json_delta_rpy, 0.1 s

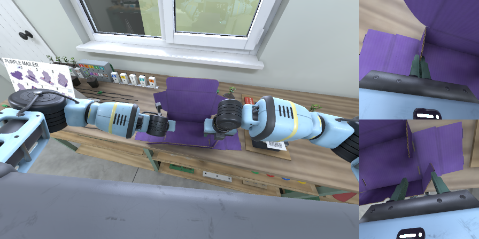R 453 -124 92, 25 -2 -97, -3 -100 1, 61. L 525 109 43, 59 0 -80, 0 -100 0, 2. Base. Head 5 52. Camera 157 6 563, 62 5 -78, 9 -100 0

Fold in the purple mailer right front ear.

{"left": {"grip": 0.00}}
